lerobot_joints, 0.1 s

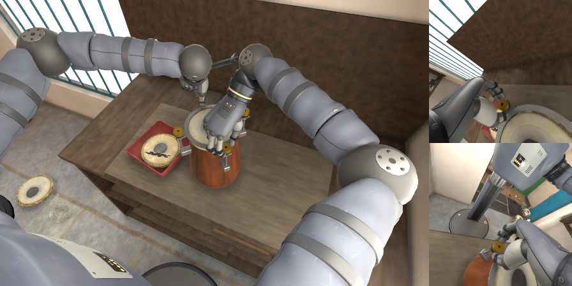R joints 90 23 -88 79 126 -99 -99, 469 -66 295, -1 0 -100, -93 37 1, 26, tips 15 26 125, 24 67 125, 6 67 126, -10 41 66, -21 39 59. L joints 98 18 -100 87 63 -94 108, 610 81 296, 0 0 -100, -78 -62 0, 25, tips 13 -26 124, 24 -66 125, 6 -66 125, -11 -42 56, -22 -42 51. Torso joints 744. Base. Camera 143 -209 789, 53 29 -80, 43 -90 -4
{"right_j1.pos": 89.5, "right_j2.pos": 23.0, "right_j3.pos": -88.2, "right_j4.pos": 78.9, "right_j5.pos": 126.0, "right_j6.pos": -98.7, "right_j7.pos": -99.1, "right_grip.pos": 27, "right_thumb_x.pos": 14.6, "right_thumb_y.pos": 26.1, "right_thumb_z.pos": 124.6, "right_index_x.pos": 23.5, "right_index_y.pos": 67.2, "right_index_z.pos": 125.2, "right_middle_x.pos": 6.5, "right_middle_y.pos": 67.0, "right_middle_z.pos": 125.6, "right_ring_x.pos": -10.0, "right_ring_y.pos": 40.6, "right_ring_z.pos": 65.8, "right_little_x.pos": -21.2, "right_little_y.pos": 39.1, "right_little_z.pos": 59.4, "left_j1.pos": 98.4, "left_j2.pos": 17.8, "left_j3.pos": -100.3, "left_j4.pos": 87.5, "left_j5.pos": 63.0, "left_j6.pos": -94.1, "left_j7.pos": 107.9, "left_grip.pos": 26, "left_thumb_x.pos": 12.7, "left_thumb_y.pos": -25.7, "left_thumb_z.pos": 124.0, "left_index_x.pos": 23.6, "left_index_y.pos": -66.3, "left_index_z.pos": 125.0, "left_middle_x.pos": 6.3, "left_middle_y.pos": -65.6, "left_middle_z.pos": 124.7, "left_ring_x.pos": -10.5, "left_ring_y.pos": -42.4, "left_ring_z.pos": 56.1, "left_little_x.pos": -22.1, "left_little_y.pos": -41.8, "left_little_z.pos": 51.0, "t1.pos": 743.8, "forward.pos": 0.0, "left.pos": 0.0, "turn_left.pos": 0.0}

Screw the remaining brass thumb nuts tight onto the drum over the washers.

{"right_j1.pos": 89.5, "right_j2.pos": 23.3, "right_j3.pos": -88.4, "right_j4.pos": 79.4, "right_j5.pos": 125.7, "right_j6.pos": -98.1, "right_j7.pos": -98.1, "right_grip.pos": 20, "right_thumb_x.pos": 14.7, "right_thumb_y.pos": 32.1, "right_thumb_z.pos": 124.6, "right_index_x.pos": 23.5, "right_index_y.pos": 63.2, "right_index_z.pos": 125.2, "right_middle_x.pos": 6.5, "right_middle_y.pos": 61.0, "right_middle_z.pos": 125.6, "right_ring_x.pos": -10.1, "right_ring_y.pos": 40.6, "right_ring_z.pos": 66.2, "right_little_x.pos": -21.6, "right_little_y.pos": 39.1, "right_little_z.pos": 59.5, "left_j1.pos": 98.4, "left_j2.pos": 18.0, "left_j3.pos": -100.3, "left_j4.pos": 87.9, "left_j5.pos": 62.8, "left_j6.pos": -93.6, "left_j7.pos": 107.2, "left_grip.pos": 22, "left_thumb_x.pos": 14.7, "left_thumb_y.pos": -30.7, "left_thumb_z.pos": 124.0, "left_index_x.pos": 23.6, "left_index_y.pos": -62.3, "left_index_z.pos": 125.0, "left_middle_x.pos": 6.3, "left_middle_y.pos": -66.6, "left_middle_z.pos": 124.7, "left_ring_x.pos": -9.5, "left_ring_y.pos": -40.4, "left_ring_z.pos": 66.1, "left_little_x.pos": -21.1, "left_little_y.pos": -38.8, "left_little_z.pos": 60.0, "t1.pos": 743.8, "forward.pos": 0.0, "left.pos": 0.0, "turn_left.pos": 0.0}
